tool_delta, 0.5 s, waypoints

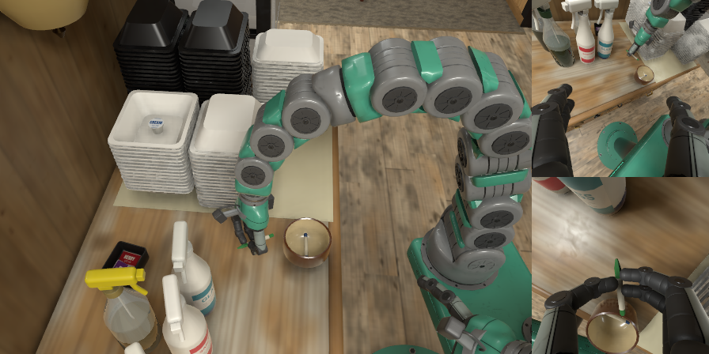R -38 815 498, -8 99 -14, -46 9 88, 2, tips 0 -11 129, 12 7 130, -12 8 130. L 185 573 216, -50 69 53, 55 -22 81, 126, tips 0 75 145, 12 -74 147, -12 -74 147. Camera 911, 0 76 65, 100 0 0

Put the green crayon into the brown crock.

R419477464509524452498t500501499i500499499m500499500 L500500500500500500500
